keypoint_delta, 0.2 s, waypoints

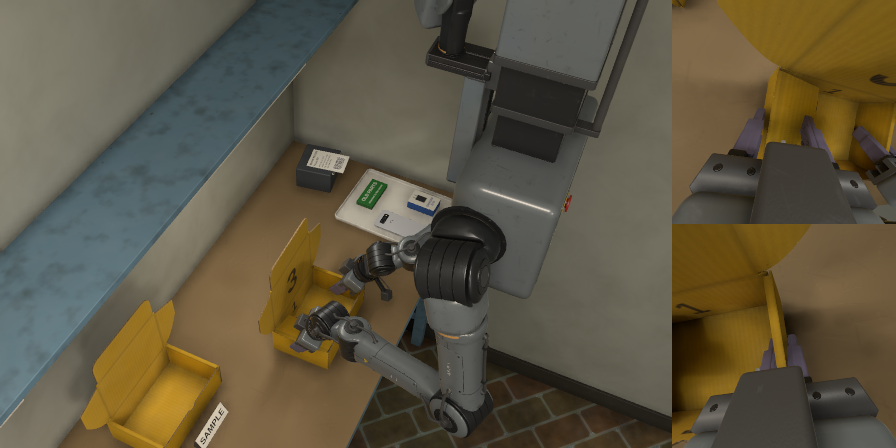R 31 1577 1199, -50 83 22, 41 1 91, 13. L -59 1530 1009, -34 87 37, 40 -22 89, 52. Base. Camera 1603, 1 74 67, 100 -2 0

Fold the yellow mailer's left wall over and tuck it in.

R504510499497494512489494494 L526538516450508449459470468 B500500500
